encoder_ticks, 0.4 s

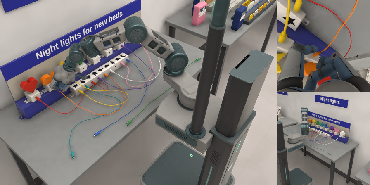R joints 16 -68 41 75 7 32 -46, 626 409 126, 41 35 -84, -11 94 33, 18, tips 0 -39 157, -16 0 127, 0 -2 144, 22 0 96. Torso joints 576. Base. Camera -391 924 1056, 49 -56 -67, -75 -66 0
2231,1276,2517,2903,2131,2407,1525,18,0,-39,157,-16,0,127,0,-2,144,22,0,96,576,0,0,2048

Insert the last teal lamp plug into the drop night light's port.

2097,1294,2505,2868,2300,2569,1630,3,0,-39,157,-17,0,127,0,-10,136,23,0,99,576,0,0,2048
